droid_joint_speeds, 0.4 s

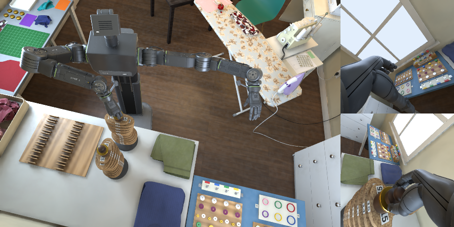R joints 135 21 -113 122 89 -47 71, 406 44 495, -2 0 -100, 81 58 -2, 30, tips 11 17 104, 20 60 105, 5 61 105, -8 34 49, -18 34 45. L joints 142 85 -110 36 106 -73 -48, 400 755 560, 30 3 -95, -95 -9 -30, 81, tips 13 10 103, 18 -89 104, 3 -90 105, -11 -90 102, -24 -88 86. Torso joints 911. Base. Camera 896 248 1569, -42 7 -90, 0 100 8

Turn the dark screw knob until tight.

[0.23, -0.71, -0.07, -0.47, 0.74, -0.88, 1.55, 0.81, 0.002, 0.003, -0.003, 0.000, 0.000, 0.000, 0.000, 0.000, 0.000, 0.000, 0.002, -0.002, 0.000, 0.001, -0.003, -0.01, -0.01, -0.01, -0.01, 0.01, 0.01, 0.00, 0.00, 0.000, 0.000, 0.000, 0.000, 0.000, 0.000, 0.000, 0.000, 0.000, 0.000, 0.000, 0.000, 0.000, 0.000, 0.000, -0.001, 0.000, 0.000, 0.000]
